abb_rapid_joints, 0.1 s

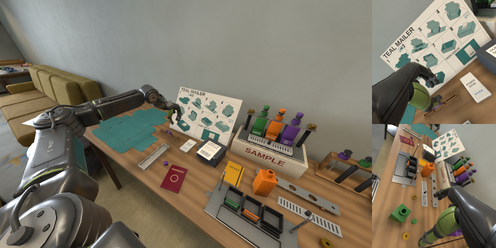R joints 49 78 -17 96 112 -96 -41, 392 -399 241, 0 0 -100, 47 88 0, 96, tips 15 -12 123, 23 106 124, 6 106 125, -10 40 66, -21 39 60. L joints 100 75 -96 92 85 -52 12, 543 422 165, 9 -2 -100, -99 14 -9, 25, tips 15 -27 124, 23 -66 125, 6 -66 126, -10 -40 66, -21 -39 59. Torso joints 356. Base. Head 34 35. Camera 95 49 542, 68 46 -57, 56 -83 0
T_ROB_R: MoveAbsJ [48.9,77.6,-17.2,95.8,112.2,-96.3,-41.0], vmax, fine, tool0;
T_ROB_R: g_MoveTo 96.0;
T_ROB_R: Set_thumb [15.1,-12.3,123.0];
T_ROB_R: Set_index [23.3,105.6,124.3];
T_ROB_R: Set_middle [6.1,106.3,125.3];
T_ROB_R: Set_ring [-9.6,40.0,66.0];
T_ROB_R: Set_little [-20.9,39.0,59.7];
T_ROB_L: MoveAbsJ [100.4,75.3,-95.9,92.3,85.4,-52.4,11.6], vmax, fine, tool0;
T_ROB_L: g_MoveTo 24.8;
T_ROB_L: Set_thumb [14.6,-26.6,124.1];
T_ROB_L: Set_index [23.4,-66.5,125.4];
T_ROB_L: Set_middle [6.4,-66.4,125.6];
T_ROB_L: Set_ring [-9.8,-40.3,66.3];
T_ROB_L: Set_little [-21.0,-38.9,59.3];
Set_torso [355.6];
Set_base [0.0,0.0,0.0];
Set_head [33.7,34.5];

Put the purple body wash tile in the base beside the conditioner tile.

T_ROB_R: Set_thumb [14.9,-12.0,123.1];
T_ROB_R: Set_index [22.6,105.6,124.3];
T_ROB_R: Set_middle [5.4,106.3,125.3];
T_ROB_R: Set_ring [-9.7,40.1,65.9];
T_ROB_R: Set_little [-21.0,38.7,60.2];
T_ROB_L: MoveAbsJ [95.2,73.2,-95.3,79.8,92.8,-47.6,-2.0], vmax, fine, tool0;
T_ROB_L: g_MoveTo 24.9;
T_ROB_L: Set_thumb [14.7,-26.4,124.2];
T_ROB_L: Set_middle [6.4,-66.5,125.6];
T_ROB_L: Set_ring [-9.9,-40.3,65.9];
T_ROB_L: Set_little [-20.7,-38.8,59.3];
